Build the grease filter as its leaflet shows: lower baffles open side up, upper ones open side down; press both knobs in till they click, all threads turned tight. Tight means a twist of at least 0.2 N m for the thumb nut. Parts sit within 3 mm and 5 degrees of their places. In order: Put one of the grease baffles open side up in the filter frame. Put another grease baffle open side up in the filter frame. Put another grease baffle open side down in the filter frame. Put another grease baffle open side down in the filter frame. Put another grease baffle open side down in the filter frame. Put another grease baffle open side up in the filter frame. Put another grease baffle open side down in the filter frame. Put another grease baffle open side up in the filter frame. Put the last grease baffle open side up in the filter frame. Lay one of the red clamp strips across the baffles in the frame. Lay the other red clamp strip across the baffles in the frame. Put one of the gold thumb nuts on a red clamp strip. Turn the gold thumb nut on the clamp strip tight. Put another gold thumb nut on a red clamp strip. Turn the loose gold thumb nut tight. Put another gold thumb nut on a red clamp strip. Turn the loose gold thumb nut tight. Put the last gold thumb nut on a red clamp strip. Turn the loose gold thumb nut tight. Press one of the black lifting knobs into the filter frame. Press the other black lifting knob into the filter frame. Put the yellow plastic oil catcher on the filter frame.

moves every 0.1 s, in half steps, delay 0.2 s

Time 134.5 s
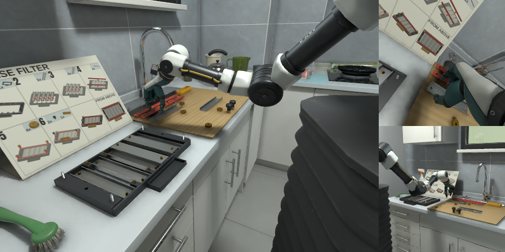C525 R467575450501600500414501551027t514518624i515576625m506543574r490540566l478539560e558542403

R503532496
R502516498
hold
hold
hold
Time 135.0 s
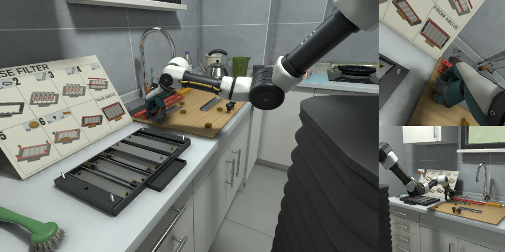C525 R467584450501600500414501551027t514518624i515576625m506543574r490540566l478539560e558543401

Rt500505500i500495500
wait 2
Rt500504500i500495500
Rt500499500i500497500
Rt501503499i501495499m500500499r500500499l501500499
Rt501505499i501494499m500500497r500500497l501500497
Rt501507499i501494499
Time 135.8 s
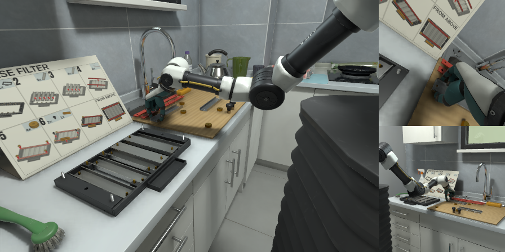C525 R467584450501600500414500551022t515522624i515573626m506543574r490540566l478539560e558543401

Rm500500497r500500497l501500497
Rm500500497r500500497l500500498
Rt500505499m500500497l500500498
Rm500500497r500501498l500501498
hold
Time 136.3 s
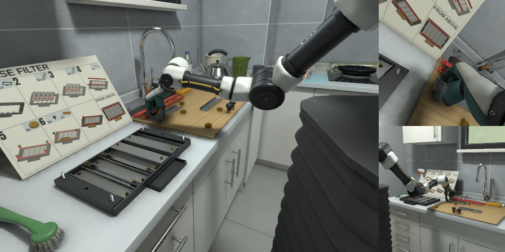C525 R467584450501600500414500551020t515523624i515572625m506543569r490540562l479539556e558543401

R501492496
R499472494500500502500m500501499r500501498l500501499
R495444489
R489412478495500503500
R482392467494500503500
R479382461491500505500
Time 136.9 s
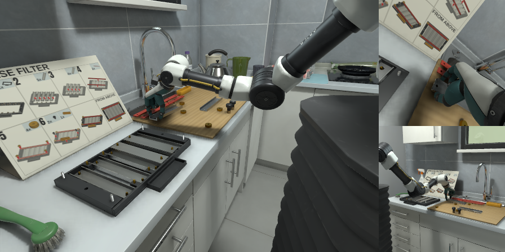C525 R466580450500600500414500551020t515523624i515572625m506544566r490541559l478541554e558543401

R479384459491498505500
R479388461487498506500
R483394465485500508500
R489416478483500510500
R499442492480500511500
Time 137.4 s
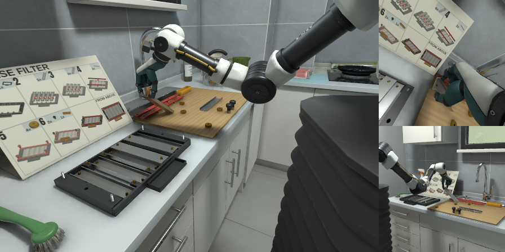C525 R461555441496600493414500551020t515523624i515572625m506544566r490541559l478541553e552538403

R517470523480500511500
R532488549480500511500
R542496564483500510500
R543500568483500510500
R545504571487500508500
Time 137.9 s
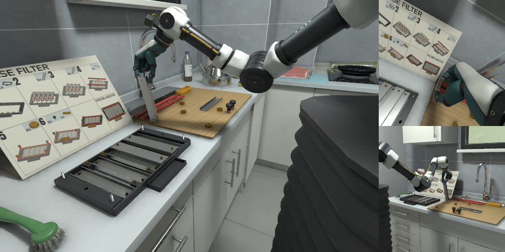C525 R462543442487597478414500551020t515523624i515572625m506544566r490541559l478541553e555533412

R546510575491500505500
R550520579500500500500
R551532582508500497500
R550548579517500492500
R548562577522500487500
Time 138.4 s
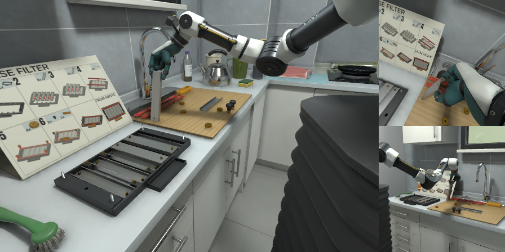C525 R472545460483594469414501551020t515523624i515572625m506544566r490541559l478541553e570524426

R543578568526502485500
R536588559526502485500
R530596544526500485500
R522594531524500485500
R514582518520500489500
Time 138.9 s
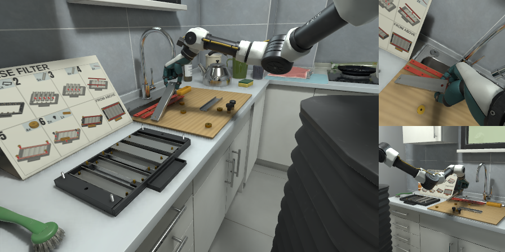C525 R483562479492599486414500551020t515523624i515572625m506544566r490541559l478541553e574524427

R507566509513500494500
R503548505508500497500
R504538501506500499500
R504522499504500499500
hold
